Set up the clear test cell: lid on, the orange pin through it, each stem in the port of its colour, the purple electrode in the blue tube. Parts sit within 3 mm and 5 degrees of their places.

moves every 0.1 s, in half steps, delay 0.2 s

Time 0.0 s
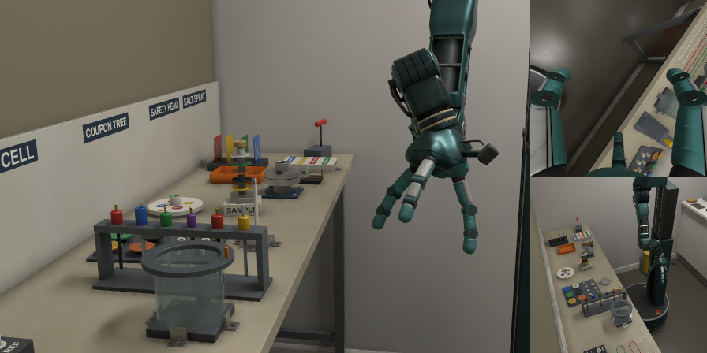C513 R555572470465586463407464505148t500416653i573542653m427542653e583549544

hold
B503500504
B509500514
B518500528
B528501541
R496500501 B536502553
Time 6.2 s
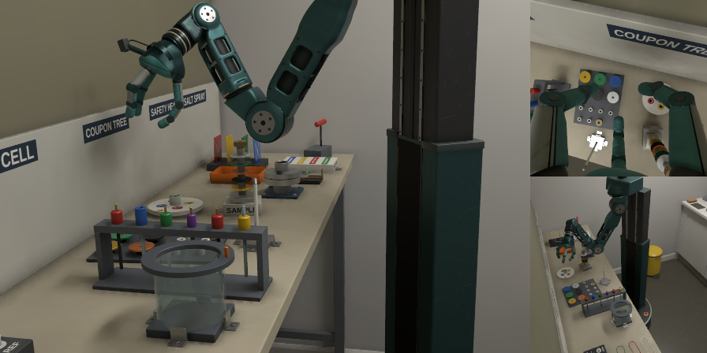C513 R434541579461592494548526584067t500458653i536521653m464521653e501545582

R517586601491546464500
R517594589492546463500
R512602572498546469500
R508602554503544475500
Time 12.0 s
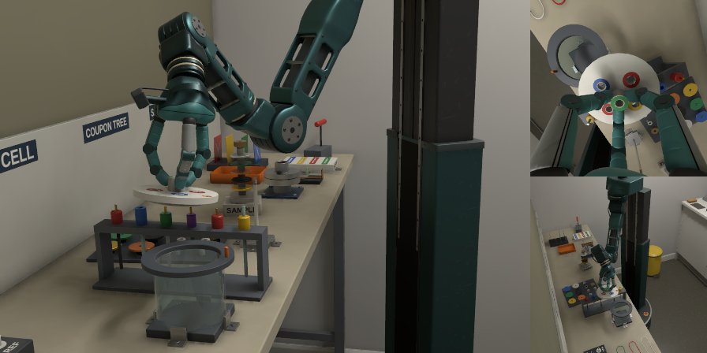C513 R463554486487598487465507593020t500482651i517510651m484509651e504543541

hold
R500498503
hold
Rt500518490i476485483m523488485
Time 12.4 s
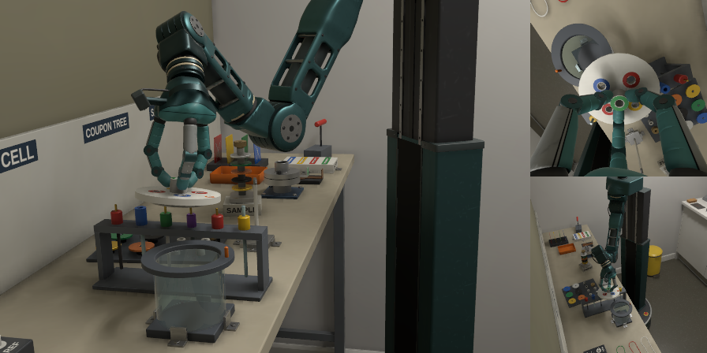C513 R464554485488598487464508593020t500482651i517510651m485509651e504542539

Ri476485483
Ri476484483m523488485
Rt500519490i475484483m523488485
R501498499500498500500i475484483m524487485
R503500489501496499500i475484483m524487485
R506502475504494499500i475484483m524487485
R509506449507488496500i475484483m524488485
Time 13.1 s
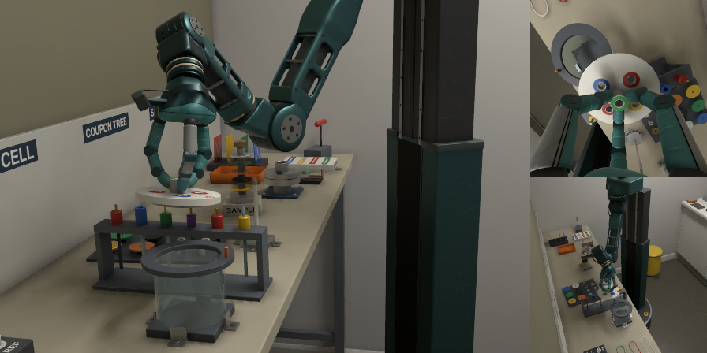C513 R464555485488598487464508593020t500482651i517510651m484509651e504543539

R514510425510482493500i475484483m524488485
R517516411513478490500i475484483m523488485
R518522410513478490500i475484483m523488485
R515530430507482493500i475484483m523488485
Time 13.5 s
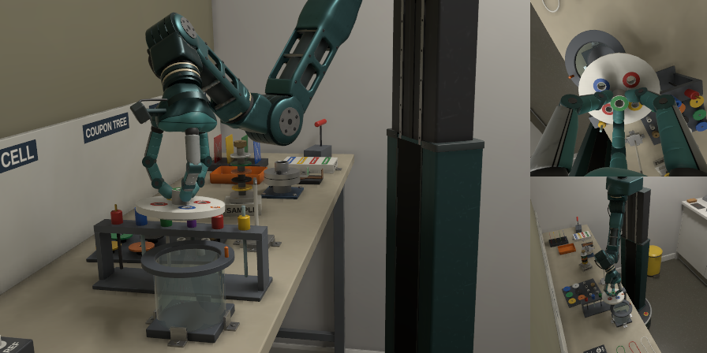C513 R466556475492599492457504590020t500482651i517510651m484509651e502538532

R511534456504488496500i475484483m524488485
R505532482501494499500i475484483m524488485
R500524497i475484483m524488485
R500520503i475484483m523488485
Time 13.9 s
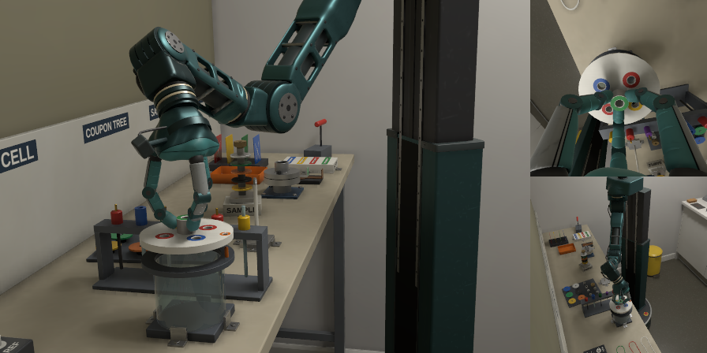C513 R469564459499600499445500583020t500482651i517510651m485509651e500531522

R500518503i475484483m523488485
R501516501i475484483m523488485
R500512500i475484483m523488485
R500508503i475483482m523488485
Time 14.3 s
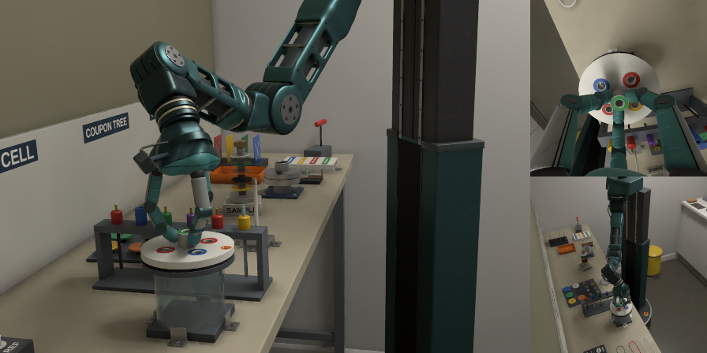C513 R469569459499600498445501583020t500482651i517510651m485509651e501532523

Ri475483482m524488485
Ri474483482m524488485
Rt501519490i474483482m524488485
R500506500t500515493i480487488m518491490
R500504500t500505498i493495497m507497497
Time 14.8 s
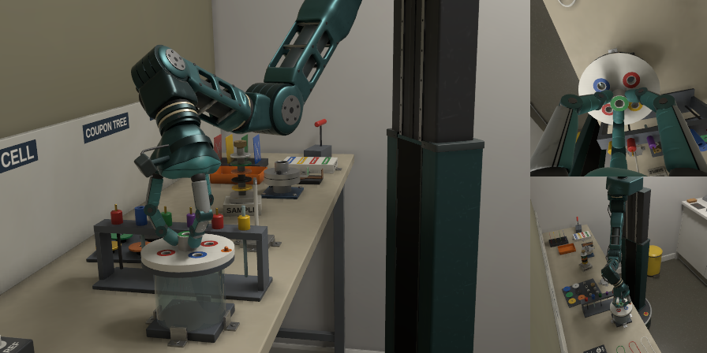C513 R469569460499600498445501583020t500482651i517510651m485509651e501532523

R499502501t500499500i501500500m499500500
Rt500499500
R500502500t500499500i501501500m499501500
Rt500498500i502501500m499501500
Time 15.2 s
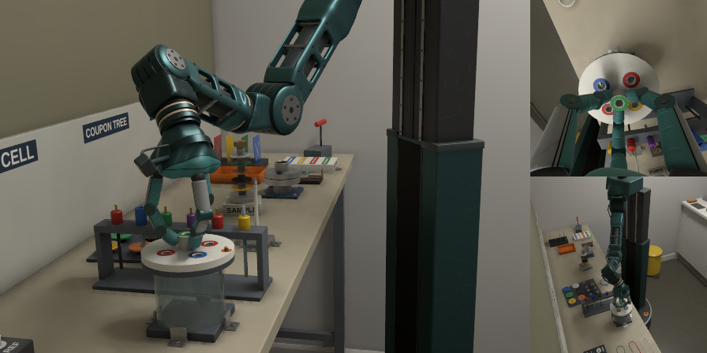C513 R469569460499600498445501583023t500481652i518510652m484509651e501532523

Rt500494500i504503500m496503500
Rt500494500i505503500m494503500
R500496500i503502501m496503501
R500482500t500493500i506504500m493504501
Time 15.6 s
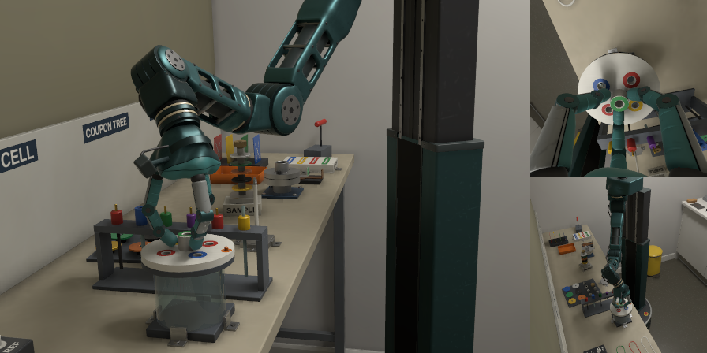C513 R469570460499600498445501583028t500477652i520512652m481511651e501532523

R501466507500504500500t500491501i507504501m492505501
R505454526500514500500i506504500
R512454550501528499500
R521470577500544497500
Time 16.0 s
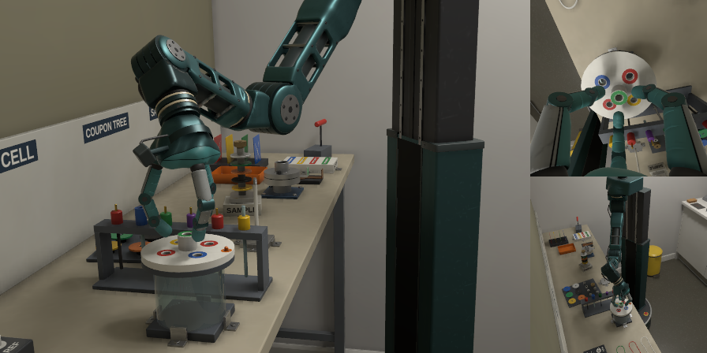C513 R469565461499600498447501585049t500467652i528516652m472516652e501532523

R525490595500554497500
R528504601501558499500
R525510592503554497500
R520510572503544497500
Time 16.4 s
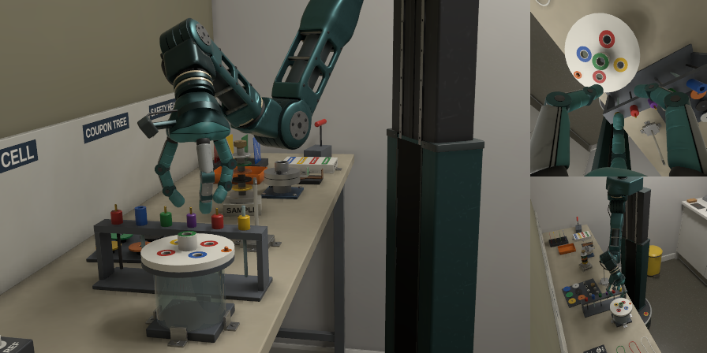C513 R474560477499600498477502597054t500465653i530518652m470518652e506540532

R512508550504530499500
R505504526503516500500
R501502510
hold
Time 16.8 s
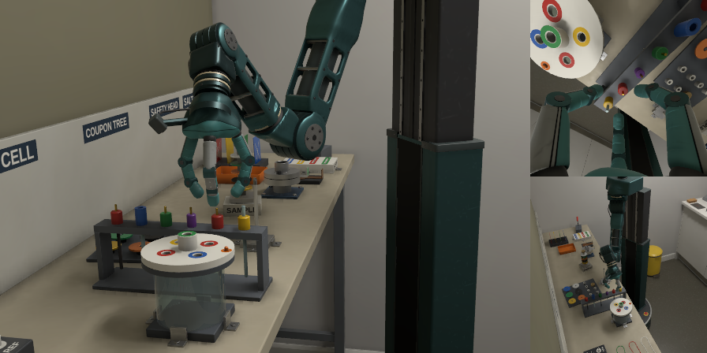C513 R477561491500600500505500600054t500465653i530518652m470518652e513548542

hold
R500518503t500502500i499500500m501499500
R498534507t500507500i494497500m506497500
R498546507t500513500i490494500m510494500
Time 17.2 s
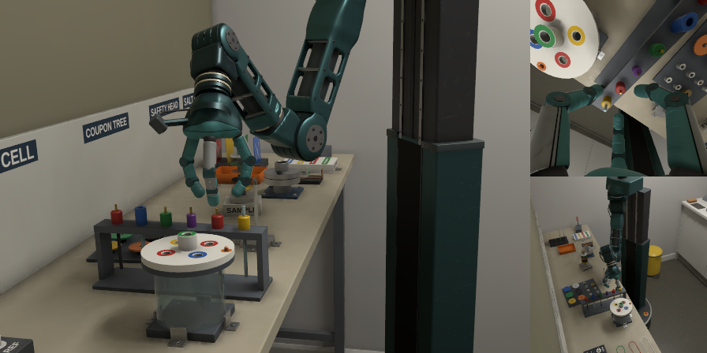C513 R477562492500600500506500600054t500465653i530518652m470518652e514548543

R499544504t500513500i490494500m510494500
R500532500t500513500i490494500m511494500
R500516500t500506500i490494500m511494500
R500506500t500506500i495497500m505497500
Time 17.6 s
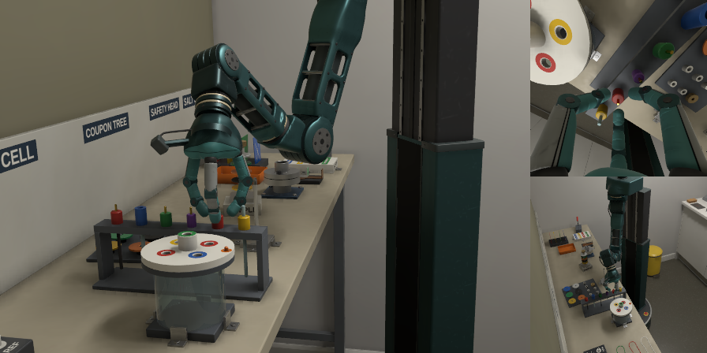C513 R477571493500600500506500600030t500479653i521512653m479512653e518551547

R500502500500502500500i495497500m505497500
Rt500505498i495497497m506497497
Rt500511494i486492492m515492492
R500498500t500514492i483490489m518490488
